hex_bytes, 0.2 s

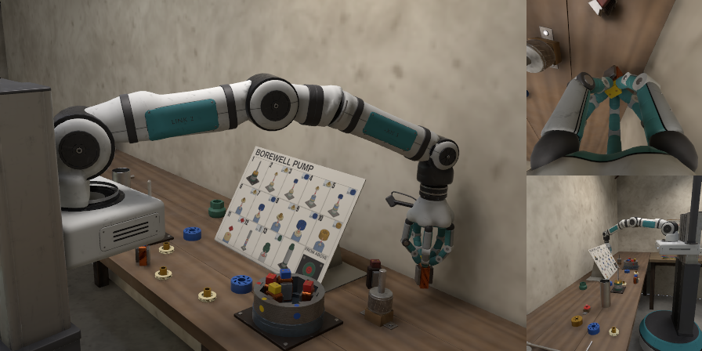R 387 530 1163, 0 100 0, 100 0 -3, 15, tips 0 -17 146, 16 -5 146, 8 13 145, -8 13 145, -17 -5 146. Base. Camera 638, 1 28 96, 100 -2 0

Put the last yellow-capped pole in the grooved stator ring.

8088067F8800800800FEB800800800800800800800800800800800800800800800800800800
